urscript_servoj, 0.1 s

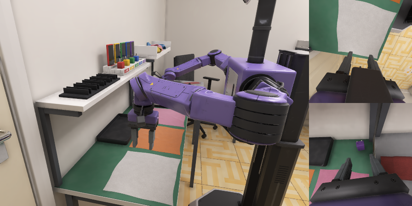R joints 126 76 36 106 63 32 22, 595 -387 829, 69 14 -71, 19 -98 0, 54. L joints 118 71 63 115 -49 -105 -17, 454 315 882, 1 0 -100, -100 2 -1, 48. Torso joints 646. Base. Camera 310 873 1254, 18 -92 -35, -98 -19 2
servoj([2.1996, 1.3243, 0.6213, 1.8457, 1.0950, 0.5507, 0.3910]) # right
rq_move(108) # right
servoj([2.0634, 1.2417, 1.1077, 1.9994, -0.8628, -1.8240, -0.2979]) # left
rq_move(124) # left
set_torso([0.646])
set_base([0.000, 0.000, 0.0000])

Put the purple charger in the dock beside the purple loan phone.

servoj([2.0543, 1.1434, 0.6613, 1.6790, 1.1929, 0.4097, 0.4637]) # right
servoj([2.0632, 1.2415, 1.1077, 1.9986, -0.8620, -1.8240, -0.2986]) # left
set_base([0.000, 0.000, 0.0004])
